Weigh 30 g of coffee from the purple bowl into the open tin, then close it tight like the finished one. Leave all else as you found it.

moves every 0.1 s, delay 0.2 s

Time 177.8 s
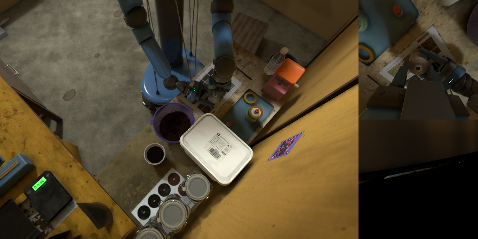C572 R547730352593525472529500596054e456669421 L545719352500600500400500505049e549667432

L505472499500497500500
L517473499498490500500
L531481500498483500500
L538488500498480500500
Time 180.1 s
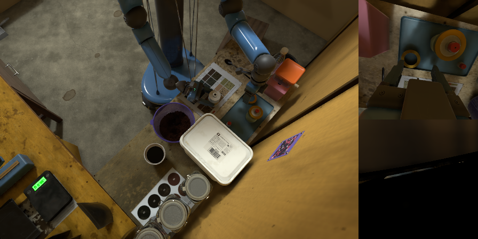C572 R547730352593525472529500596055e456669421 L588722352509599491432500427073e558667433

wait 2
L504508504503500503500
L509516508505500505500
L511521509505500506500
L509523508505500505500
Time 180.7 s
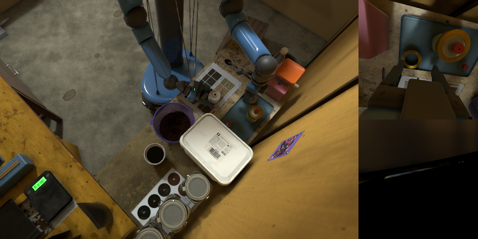C572 R547730352593525472529500596055e456669421 L590725354505600495432500427073e560667431

L506522505503500503500
L502517501501500501500
L500509500
hold
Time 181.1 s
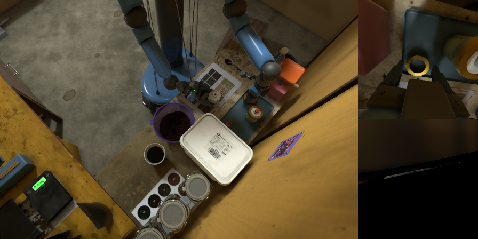C572 R547730352593526472529500596054e456669421 L593734356500600500432500427073e562665429

L500500500
hold
hold
hold
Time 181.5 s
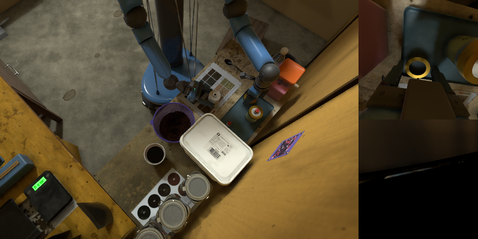C572 R547730352593525472529500596054e456669421 L593735356500600500432500427073e562665429

hold
hold
hold
hold
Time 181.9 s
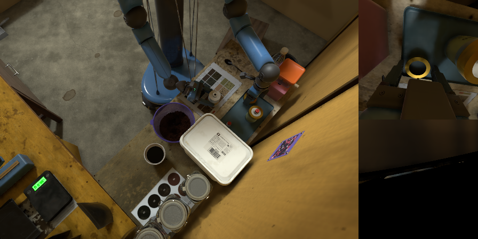C572 R547730352593525472529500596054e456669421 L593735356500600500432500427073e562665429

hold
hold
L500500500500500500460
L500500500500500500460
L500500500500500500460
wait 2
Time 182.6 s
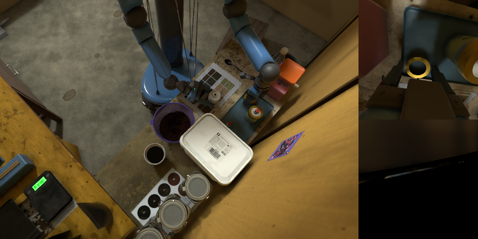C572 R547730352593525472529500596054e456669421 L593735356500600500432500427073e562665429

L500500499500500500460
L500500499500500500490
L500500500500500500490
L500500500500500500490
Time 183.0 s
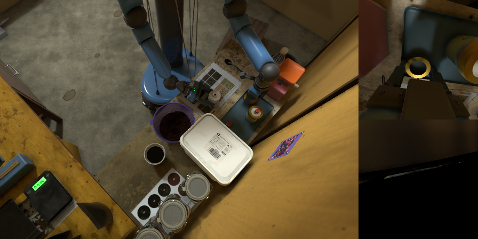C572 R547730352593525472529500596054e456669421 L593735356500600500432500427063e562665429

hold
hold
hold
hold
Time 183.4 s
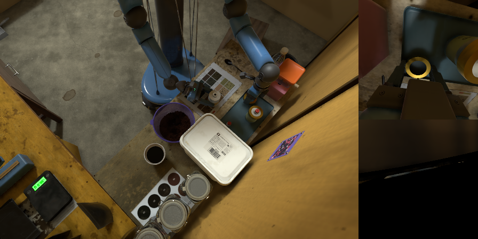C572 R547730352593525472529500596054e456669421 L593735356500600500432500427063e562665429

hold
hold
hold
hold
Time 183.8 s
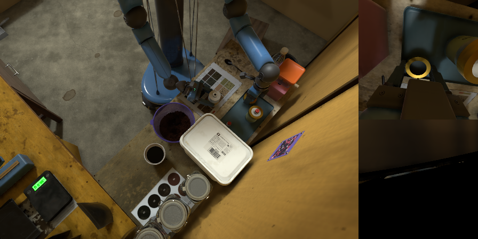C572 R547730352593525472529500596054e456669421 L593735356500600500432500427063e562665429

hold
hold
hold
hold
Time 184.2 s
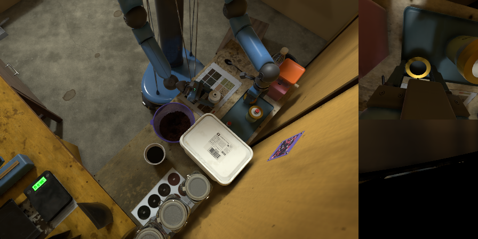C572 R547730352593525472529500596054e456669421 L593735356500600500432500427063e562665429

hold
hold
hold
hold
